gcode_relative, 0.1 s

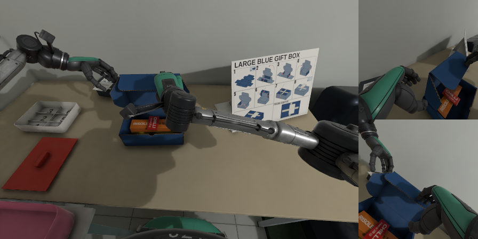R 487 89 1022, 49 19 -85, 82 21 52, 62, tips 15 9 124, 21 85 125, 4 86 125, -12 86 121, -27 89 109. L 561 304 1009, -22 -58 -78, -94 35 0, 52, tips 15 -14 125, 21 -80 125, 4 -80 125, -12 -81 122, -28 -83 110. Base. Head 3 45. Camera 118 6 1332, 65 4 -76, 6 -100 0

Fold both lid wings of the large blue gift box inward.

T1 G91 G1 X5.4 Y-15.5 Z5.6 A2.0 B5.3 C3.0 S55.9
T1 M100 (thumb) 0.0 3.5 0.0
T1 M100 (index) 0.0 -4.3 0.0
T1 M100 (middle) 0.0 -3.0 -0.5
T1 M100 (ring) 0.0 -3.7 0.0
T1 M100 (little) 0.1 -2.3 0.2
T2 G91 G1 X0.0 Y0.0 Z0.0 A0.0 B0.0 C0.0 S51.8
